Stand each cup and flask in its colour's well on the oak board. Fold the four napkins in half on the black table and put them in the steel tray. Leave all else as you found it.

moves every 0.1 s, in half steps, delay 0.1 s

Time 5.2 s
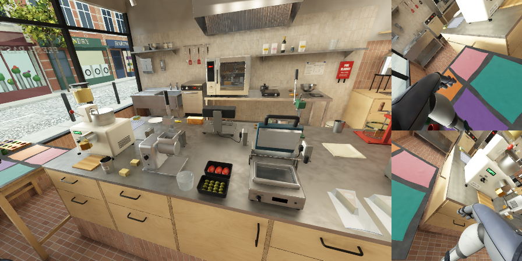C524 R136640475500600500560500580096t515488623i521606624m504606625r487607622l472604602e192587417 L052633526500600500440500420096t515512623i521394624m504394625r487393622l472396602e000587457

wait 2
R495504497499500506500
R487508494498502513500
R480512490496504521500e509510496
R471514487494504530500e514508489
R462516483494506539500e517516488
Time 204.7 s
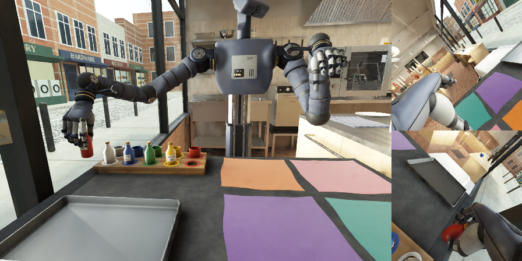C514 R411545414499600500506500400032t515524624i521570625m504571625r488565622l472567609e441515508 L597501408486591460531542585096t515512623i521394624m504394625r487393622l472396602e636539471

R597498487t501510498
R597500487t501511498i500494499
R597498487t500512498l500499500
R597500487t500511498
R597500487t500510498
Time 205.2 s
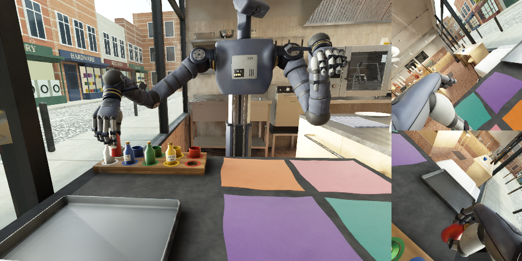C514 R438544411499600500506500400031t515524624i521570625m504571625r488565622l472567609e446522509 L597501408486591460531542585096t515512623i521394624m504394625r487393622l472396602e636539471

R597500487t500508498i499495499e529526482
R597498487t500507498m501497499
R598498489t500506499i500496500
R597500493t500508498i500495499
R596500507501496498500t501511498i500494499m500496500
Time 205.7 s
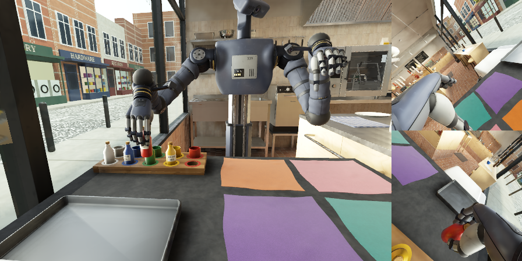C514 R465545408499600500506500400032t515523624i521570626m504571625r488565622l472566609e454528504 L597501408486591460531542585096t515512623i521394624m504394625r487393622l472396602e636539471

R593502520501494498500t501510498m500496499
R586504540500488500500
R576506555500484500500t501508499i500495499m500497499
R564508561501484498500t501507499i500496499
R552510559501484498500t500506499
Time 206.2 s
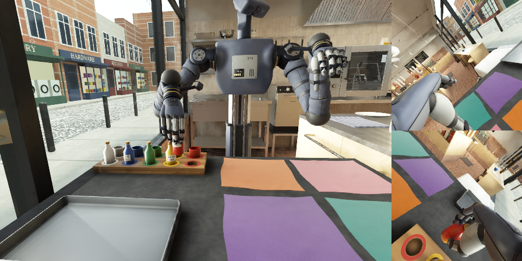C514 R489546417500600500515500401032t515524624i521570626m504571625r488565622l472566609e458534509 L597501408486591460531542585096t515512623i521394624m504394625r487393622l472396602e636539471

R538518548501488498500t500505499i499497499
R527526534501492498500m500498499
R514536518500496500500t500504499
R505540507500498500500t500507499
R503534502t501510498i500495499m500497499
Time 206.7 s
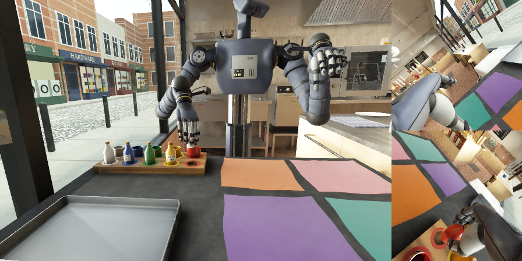C514 R496553427500600500523500403033t515523624i521570625m504571625r488565622l472566609e459536517 L597501408486591460531542585096t515512623i521394624m504394625r487393622l472396602e636539471

R502522501t501512497i500494499m500496499
R500510500
hold
R500500500i500493499
Rt500511498
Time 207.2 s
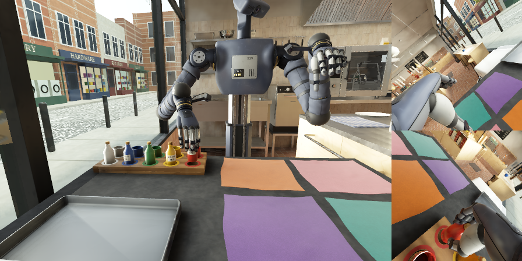C514 R497557428500600500524500403031t515524624i521570626m504571625r488565622l472566609e459537519 L597501408486591460531542585096t515512623i521394624m504394625r487393622l472396602e636539471

hold
R500502500
R500508500t501509498i499494498
R502512501t501508499i499495499
R502512501t500506499i500496499m500497499
